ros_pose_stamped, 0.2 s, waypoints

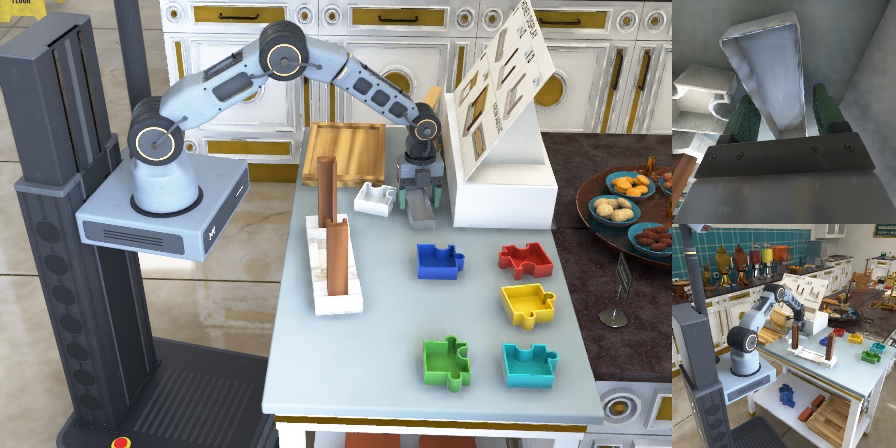R 588 176 884, 3 -6 -100, 95 33 0, 66. Base. Camera 794 -1372 1909, -20 79 -58, 97 25 0
pose: {position: {x: 0.5883, y: 0.1761, z: 0.8837}, orientation: {x: 0.580, y: 0.814, z: -0.019, w: 0.029}}
gripper: {position: 0.0658}
base: {forward: 0.0000, left: 0.0000, turn_left: 0.000}

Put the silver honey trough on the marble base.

pose: {position: {x: 0.5874, y: 0.1762, z: 0.8797}, orientation: {x: 0.577, y: 0.816, z: -0.019, w: 0.032}}
gripper: {position: 0.0258}
base: {forward: 0.0001, left: 0.0000, turn_left: 0.000}
